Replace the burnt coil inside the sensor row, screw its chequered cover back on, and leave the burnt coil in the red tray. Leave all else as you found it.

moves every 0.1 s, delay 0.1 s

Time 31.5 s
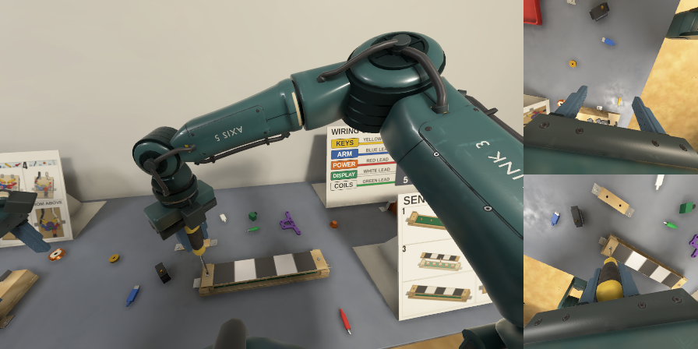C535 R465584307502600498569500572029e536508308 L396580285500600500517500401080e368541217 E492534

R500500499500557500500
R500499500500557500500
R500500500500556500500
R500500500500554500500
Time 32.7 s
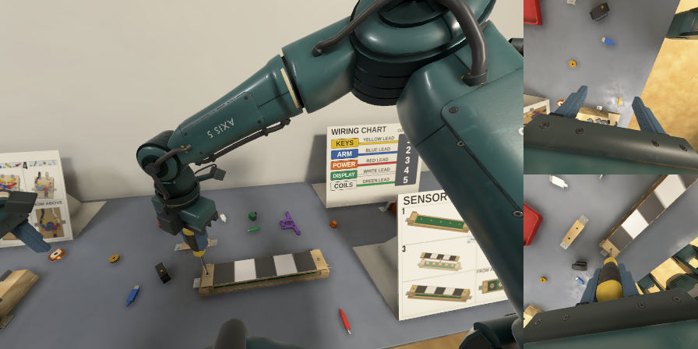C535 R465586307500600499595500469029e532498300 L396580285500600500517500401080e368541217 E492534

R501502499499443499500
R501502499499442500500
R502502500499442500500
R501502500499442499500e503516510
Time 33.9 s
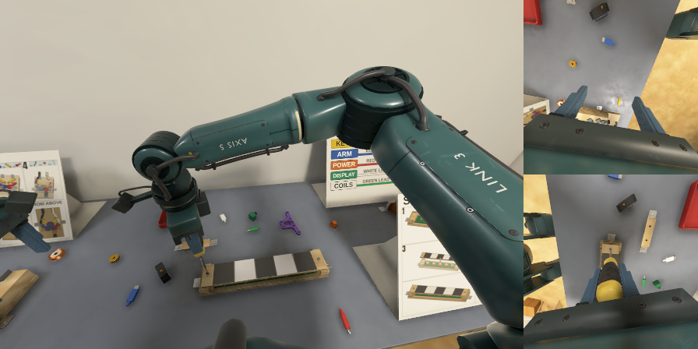C535 R465586307501600501436500577029e538517313 L396580285500600500517500401080e368541217 E492534

R501503501500442499500
R501503501500442499500
R500503501500443500500
R500503501500443500500e502508503
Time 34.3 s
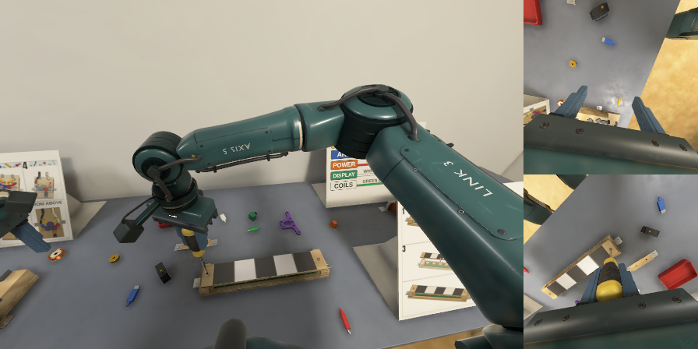C535 R465586307500600502400500504029e539522315 L396580285500600500517500401080e368541217 E492534

R500503501500442500500
R500503500500442500500
R500503500500442500500
R499503500500446500500
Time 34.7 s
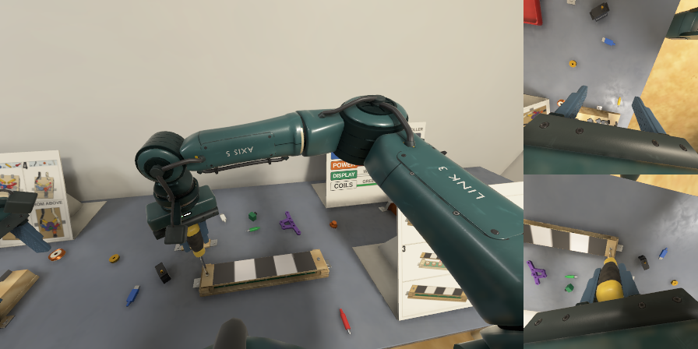C535 R465586307499600502430501429029e539525316 L396580285500600500517500401080e368541217 E492534

R499503500499466500500
R500503500499486501500
R500503500
hold
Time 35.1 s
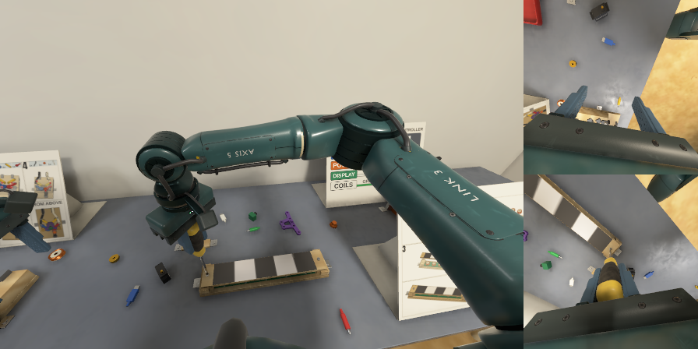C535 R465586307499600501455501411029e540527316 L396580285500600500517500401080e368541217 E492534

R499502500
R499499500
R499496500500504500500
R499495500500523500500
R500497500500544500500
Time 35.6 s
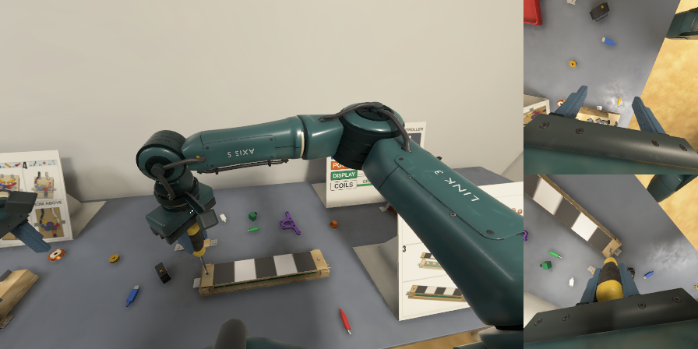C535 R465585307499600501450500414029e539526316 L396580285500600500517500401080e368541217 E492534

R501499500500554500500e500489497
R501500501500556500500
R500500500500557500500
R500500500500557501500
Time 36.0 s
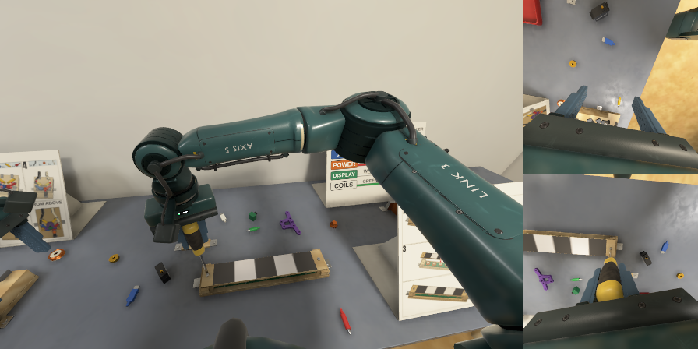C535 R465584307500600501403501474029e539522315 L396580285500600500517500401080e368541217 E492534

R500499500501557500500e499488496
R501499500500557500500
R500499500500556500500
R500500500500556500500e497488495
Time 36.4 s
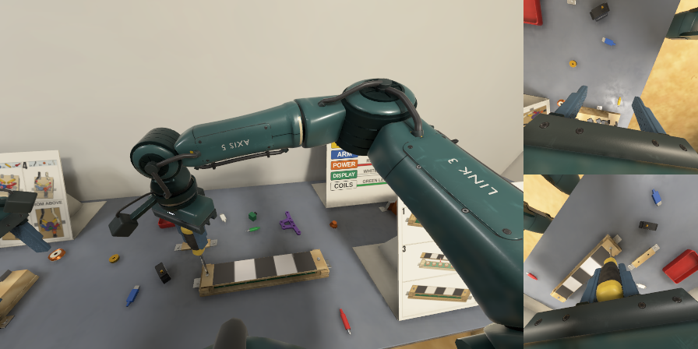C535 R465584307501600501416500555029e538518313 L396580285500600500517500401080e368541217 E492534

R500500500500557500500
R501500500500557500500
R500500500500557500500
R500499500500556500500e496485492
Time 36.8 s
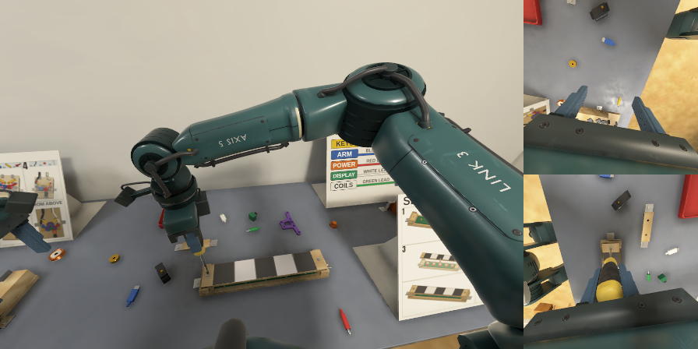C535 R465585307502600500484501599029e537513311 L396580285500600500517500401080e368541217 E492534

R500500500500557500500
R500499500501557500500
R500499500500557500500
R500500500500556500500
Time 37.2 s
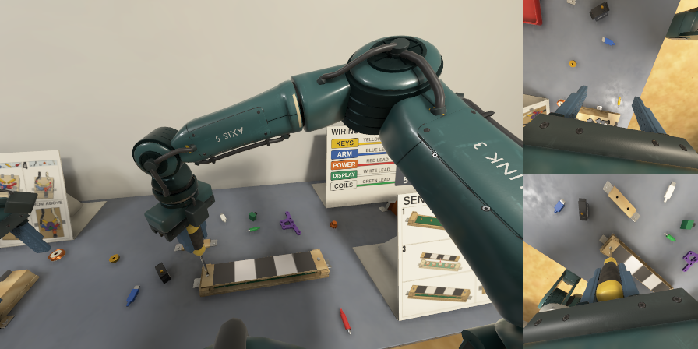C535 R465584306502600499562500578029e536507307 L396580285500600500517500401080e368541217 E492534

R500500500500556500500
R500499499500556500500e494483487
R500499500500557500500
R500500500500555500500
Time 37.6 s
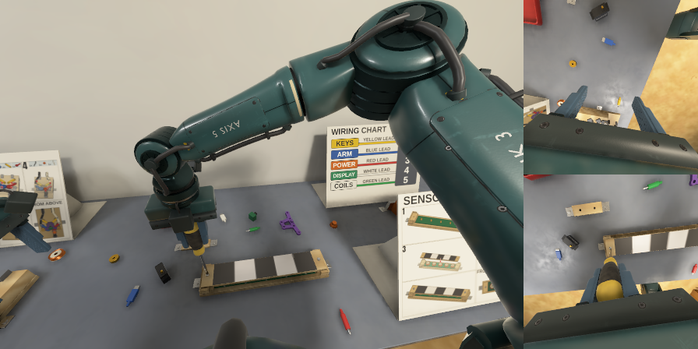C535 R465584306500600498600500507029e534500302 L396580285500600500517500401080e368541217 E492534

R500500500500543500500
R500500500500529500500
R500503500500515500500
R500506500500502500500
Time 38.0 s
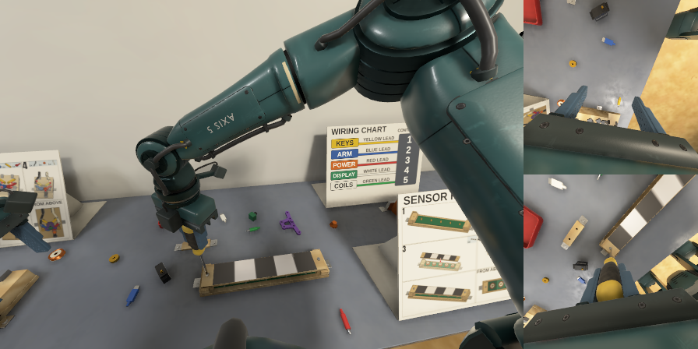C535 R465585306499600498588500453029e532497299 L396580285500600500517500401080e368541217 E492534

R500506500500485500500
R500503499499470500500
R500502500499456500500
R500502499499447499500
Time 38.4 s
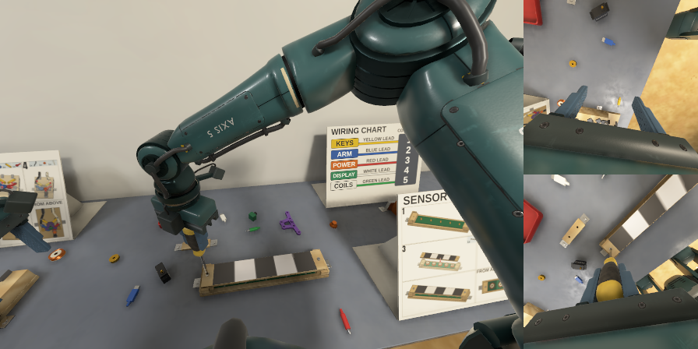C535 R465586307500600499598500478029e533500302 L396580285500600500517500401080e368541217 E492534

R501502499499443499500
R501502499499442500500e505516512
R502502500499442500500
R501502500499442499500
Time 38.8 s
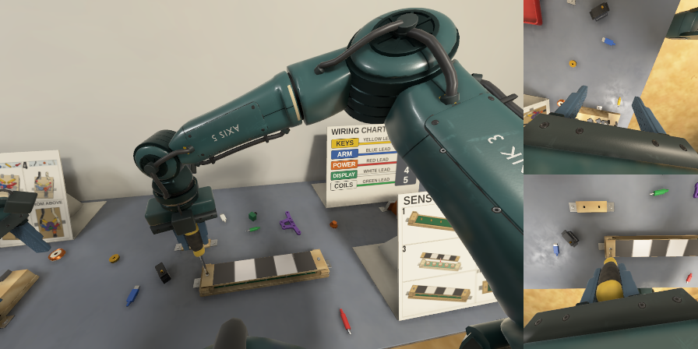C535 R465586307501600499583500556029e535506307 L396580285500600500517500401080e368541217 E492534

R501502500499442499500
R501502500499442499500
R502503500499443499500
R502503500500443499500e502512506
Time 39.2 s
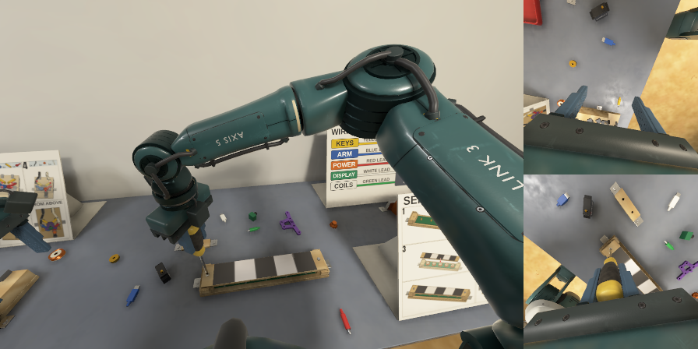C535 R465586307502600500514500599029e537513311 L396580285500600500517500401080e368541217 E492534

R501503500500442499500
R501503500500442499500
R501503501500442499500
R501503501499442499500
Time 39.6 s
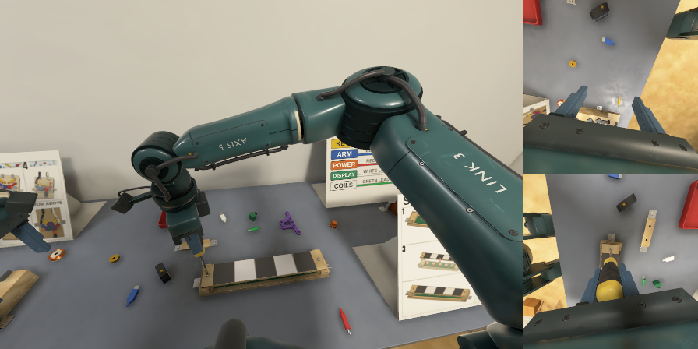C535 R465586306501600502436500577029e538518313 L396580285500600500517500401080e368541217 E492534

R501503501500443499500
R501503501500443500500e503510504
R500503501500442500500
R500503501500442500500
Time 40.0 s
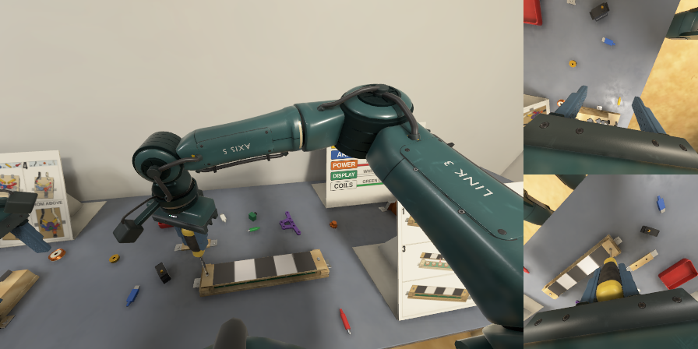C535 R465586307500600502401500515029e539521315 L396580285500600500517500401080e368541217 E492534

R500503500500442500500
R500503500500442500500
R499503500500442500500
R499503500499446500500
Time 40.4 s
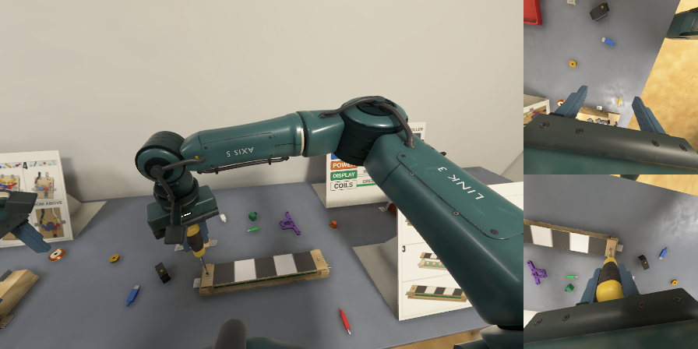C535 R465586307499600502430501429029e539526316 L396580285500600500517500401080e368541217 E492534

R500503500499466500500
R500503500499487501500
hold
hold
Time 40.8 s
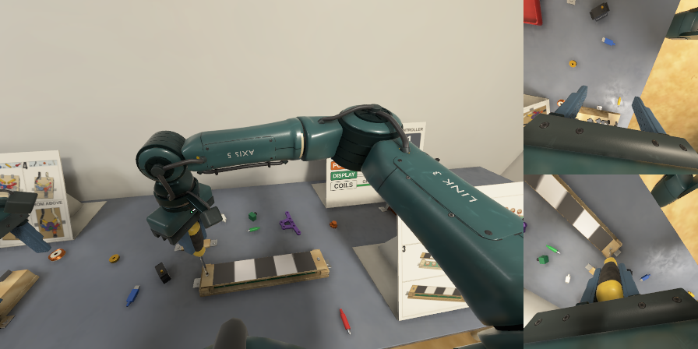C535 R465586307499600501463500407029e540528317 L396580285500600500517500401080e368541217 E492534

R499499500
R499496500499503500500e501495499
R500495500500522500500e500491498
R500497500500544500500e501491498
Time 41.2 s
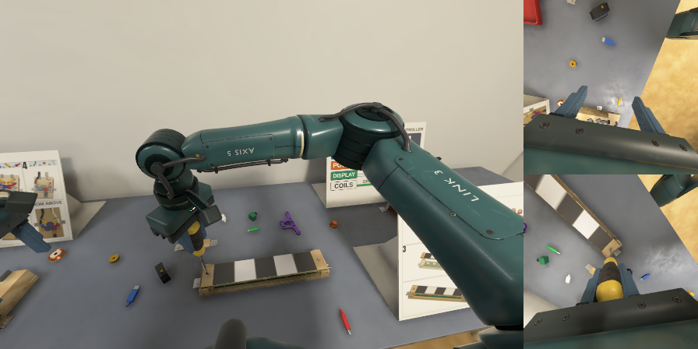C535 R465584307499600501452500412029e540526316 L396580285500600500517500401080e368541217 E492534

R500499500500554500500
R500500501500557500500
R500500500500557500500
R501500500500557500500e498488496
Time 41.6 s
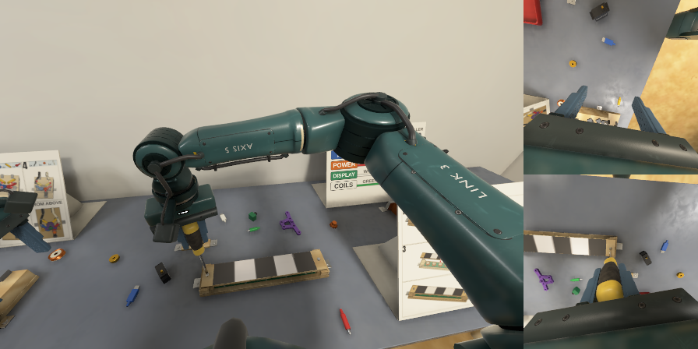C535 R465585307500600501403500475029e539523315 L396580285500600500517500401080e368541217 E492534

R500499500501557500500
R500499500500557500500
R500500500500556500500
R501500500500556500500e498488495
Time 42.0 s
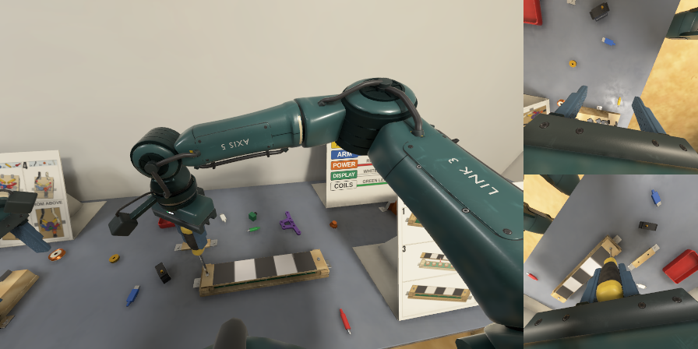C535 R465584307502600501416501555029e538518313 L396580285500600500517500401080e368541217 E492534

R501499500500557500500
R500499500500557500500 L500500500
R500500500500557500500
R500500500501557500500e496486493
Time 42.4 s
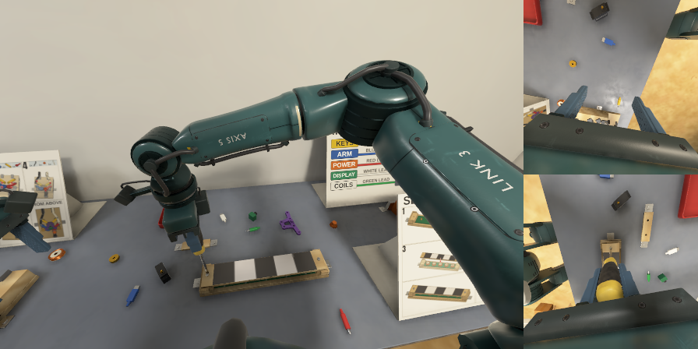C535 R465584307502600500484501599029e537513311 L396580285500600500517500401080e368541217 E492534

R500500500501557500500
R500499499500556500500
R500500500500556500500e497486491
R500500500500557500500
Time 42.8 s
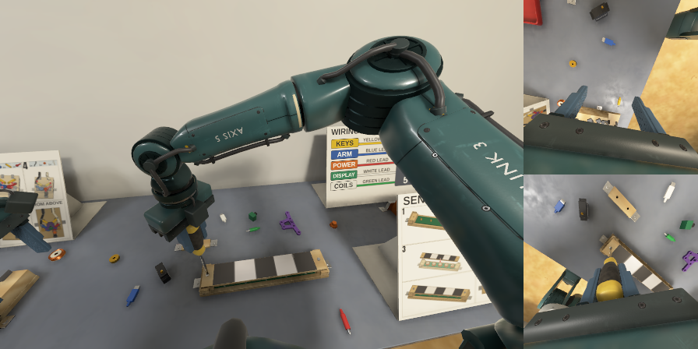C535 R465584306502600499562500578029e536507308 L396580285500600500517500401080e368541217 E492534

R500499500500557500500
R500499500500557500500
R500499500500556500500e493483487
R500500500500554500500
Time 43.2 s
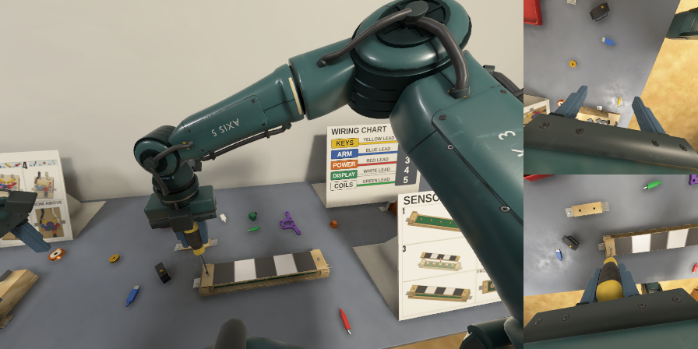C535 R465584306500600498599500516029e535503304 L396580285500600500517500401080e368541217 E492534

R500500500500543500500
R500500500500529500500
R500503500500515500500
R500506500500503500500
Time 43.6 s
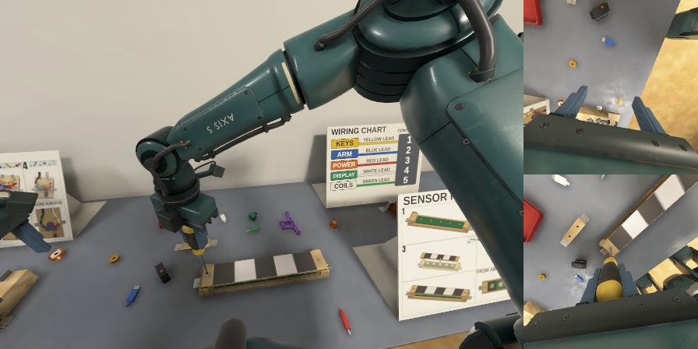C535 R465585306499600498592500462029e532497300 L396580285500600500517500401080e368541217 E492534

R500506500500485500500
R500503499500469500500
R501502499499456499500
R501502500499447499500
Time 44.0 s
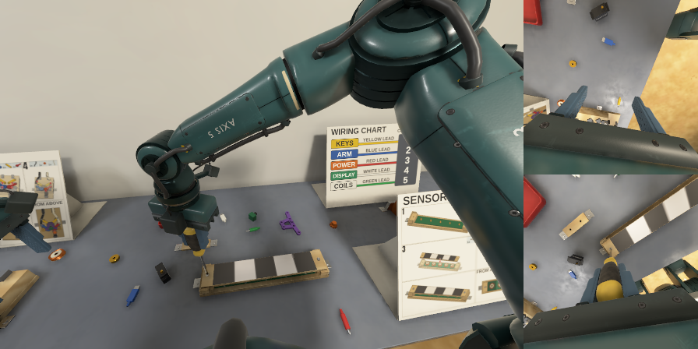C535 R465586306500600499600500498029e533501302 L396580285500600500517500401080e368541217 E492534

R501502500499443500500
R501502500499443500500
R501502499499443499500
R501502500499442499500e503514508
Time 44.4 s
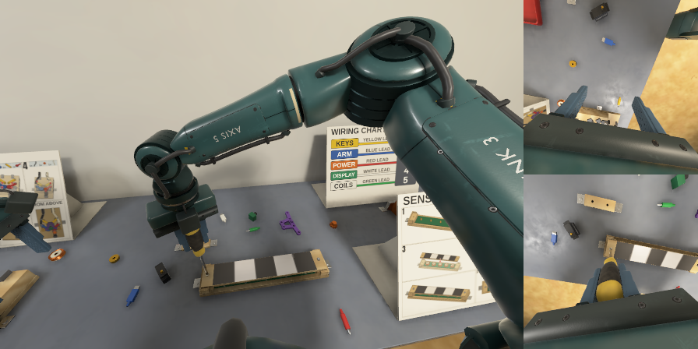C535 R465586307501600499570500572029e535507308 L396580285500600500517500401080e368541217 E492534

R501502500499442499500
R501503500499442499500
R501503500500442499500
R502503500499443499500
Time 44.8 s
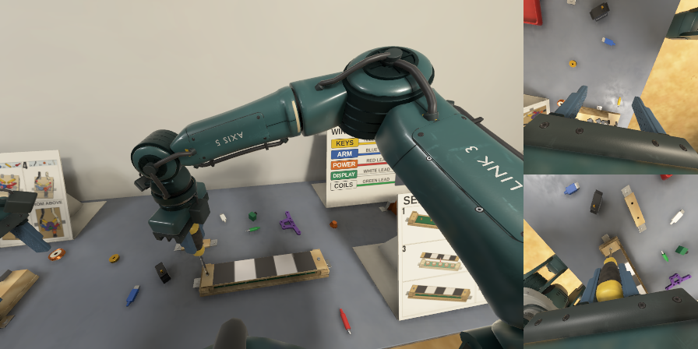C535 R465585307502600500504500600029e536511310 L396580285500600500517500401080e368541218 E492534

R502503501499443499500
R501503501499442499500
R501503500500442499500e502511505
R501503500500442500500
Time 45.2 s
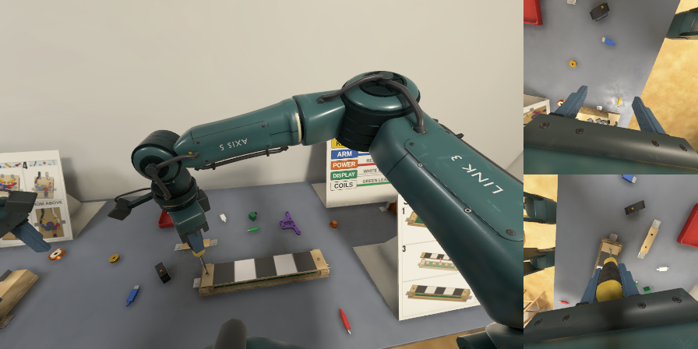C535 R465585307501600501429500570029e537517313 L396580285500600500517500401080e368541217 E492534

R501503501500442500500
R500503501500442500500
R500503501500442499500
R500503500500442500500
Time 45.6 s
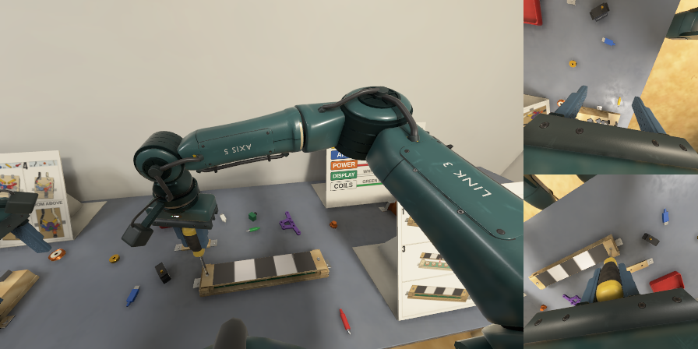C535 R465586307500600502401500484029e539523315 L396580285500600500517500401080e368541217 E492534

R500503500500443500500e503509503
R500503500499443500500
R499503500499442500500
R500503500499446500500
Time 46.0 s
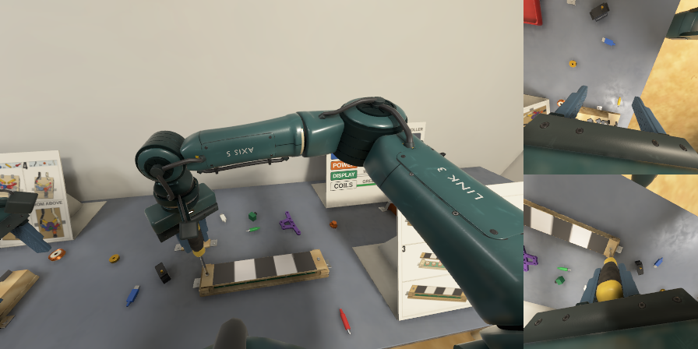C535 R465586307499600501437501422029e539525316 L396580285500600500517500401080e368541217 E492534

R500503500499465500500
hold
hold
hold
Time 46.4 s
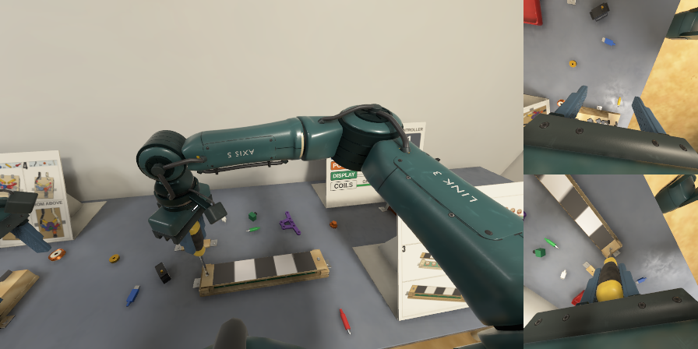C535 R465585307499600501473500404029e540528317 L396580285500600500517500401080e368541217 E492534

R500499500
R500496500499503501500
R500495500499522501500
R500497500500544500500e499489497
R500499500500555499500
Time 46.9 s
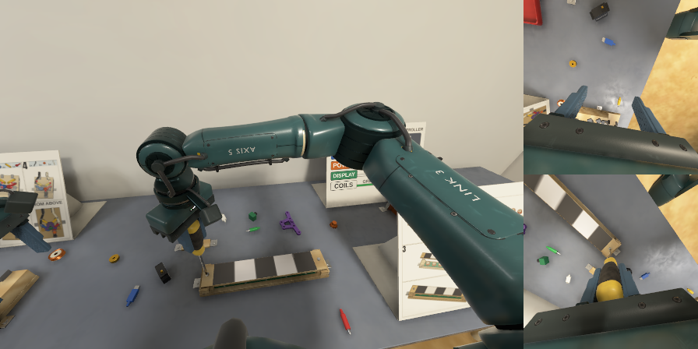C535 R465584307499600501444500417029e540525316 L396580285500600500517500401080e368541217 E492534

R500500500500557500500
R500500501500556500500
R501500500500556500500
R500499500500557500500e498488496
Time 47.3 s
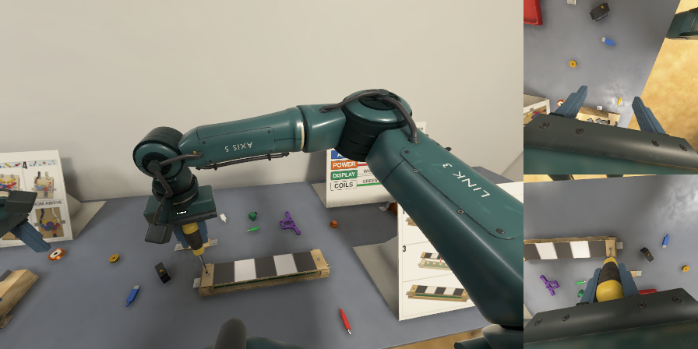C535 R465584307500600501401500485029e539522315 L396580285500600500517500401080e368541217 E492534

R500499500500557500500
R500500500500557500500
R501500500500557500500
R501500500500557500500e497486494
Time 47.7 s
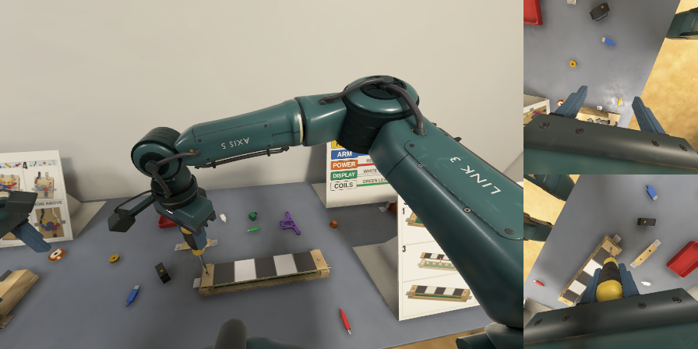C535 R465584307501600501423500564029e538517313 L396580285500600500517500401080e368541217 E492534

R500500500500557500500
R500499500500556500500
R500499500500556499500
R500500500500557499500
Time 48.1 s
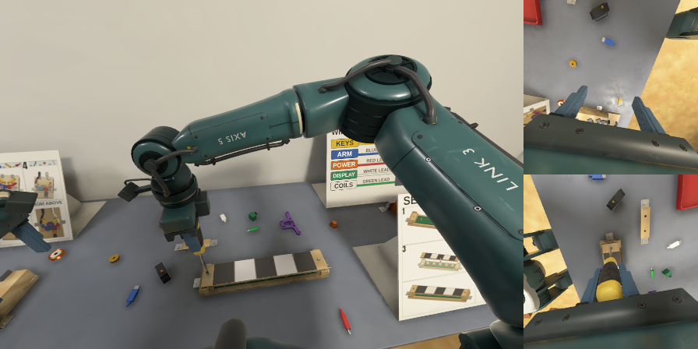C535 R465584307502600499495501600029e537512310 L396580285500600500517500401080e368541217 E492534

R500500500501557500500e496485491
R500500500501557500500
R500499499500557500500
R500499500500557500500
